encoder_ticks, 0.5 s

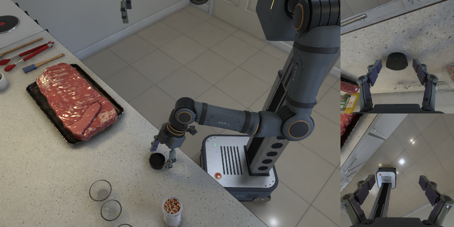R joints 56 0 60 0 -116 0, 641 -216 230, 0 0 -100, 0 -100 0, 106. L joints -6 26 105 10 -77 -142, 479 370 25, 36 22 -91, -51 86 0, 80. Torso joints 875. Camera 430 802 817, 2 -63 -78, -100 -2 0
2687,2048,2727,2047,731,2048,106,1976,2339,3248,2166,1167,432,80,875

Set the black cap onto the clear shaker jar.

2688,2048,2726,2047,731,2048,106,1978,2338,3240,2166,1172,429,50,875
